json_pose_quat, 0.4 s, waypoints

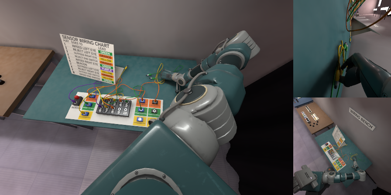R 386 -544 13, 53 -54 -65, 75 66 6, 5, tips 14 32 124, 16 61 126, 6 43 74, -10 40 66, -22 39 60. Base. Head -44 64. Camera 95 -49 695, 32 -30 -90, -70 -72 0
{"arm": {"position": [0.386, -0.544, 0.013], "rotation": [0.394, 0.387, 0.821, -0.146], "gripper": 0.005, "thumb": [0.014, 0.032, 0.124], "index": [0.016, 0.061, 0.126], "middle": [0.006, 0.043, 0.074], "ring": [-0.010, 0.040, 0.066], "little": [-0.022, 0.039, 0.060]}, "base": [0.000, 0.000, 0.000], "head": [-0.770, 1.115]}

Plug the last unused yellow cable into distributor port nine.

{"arm": {"position": [0.386, -0.543, 0.011], "rotation": [0.394, 0.388, 0.821, -0.144], "gripper": 0.000, "thumb": [0.016, 0.038, 0.123], "index": [0.016, 0.054, 0.124], "middle": [0.006, 0.043, 0.073], "ring": [-0.010, 0.041, 0.065], "little": [-0.021, 0.039, 0.059]}, "head": [-0.769, 1.114]}
